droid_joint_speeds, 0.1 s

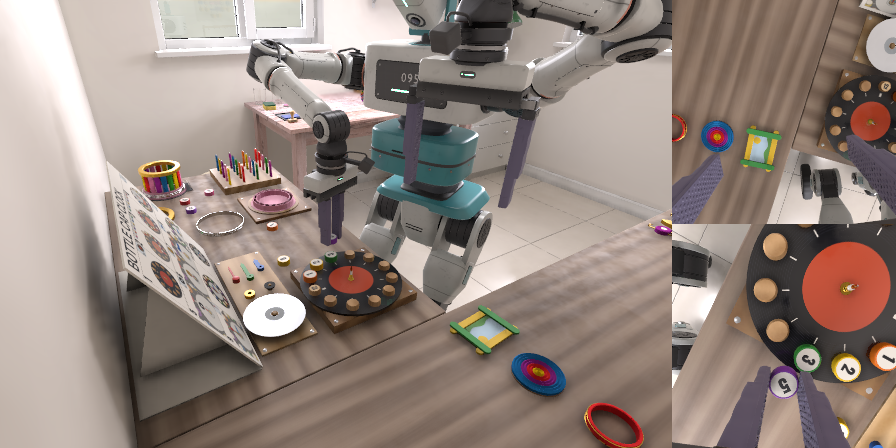R joints 100 11 -111 93 -80 72 -12, 431 -9 69, -1 -1 -100, 100 0 -1, 29. L joints 127 40 -114 73 -64 100 -146, 520 300 317, 0 0 -100, 9 -100 0, 128. Torso joints 310. Base. Camera 1020 494 537, -67 -56 -49, -64 77 1

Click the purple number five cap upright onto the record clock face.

[-0.08, -0.61, 0.14, -0.30, 0.04, 0.05, -1.14, 0.86, 0.00, -0.02, 0.00, -0.03, 0.01, 0.02, -0.01, 0.00, -0.009, 0.000, 0.000, 0.00]
